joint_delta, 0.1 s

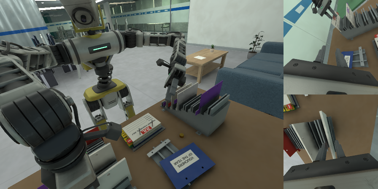R joints 105 22 -124 45 -60 81 -74, 605 -259 236, 0 0 -100, 100 0 0, 27. L joints 76 58 -90 109 -66 10 -101, 519 85 274, 52 -81 -28, -50 -2 -87, 32. Torso joints 465. Base. Camera 795 -216 544, -71 45 -54, 59 80 -11

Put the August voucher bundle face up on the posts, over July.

R491501500501498490501473 L494507466541453422486500 B500500500
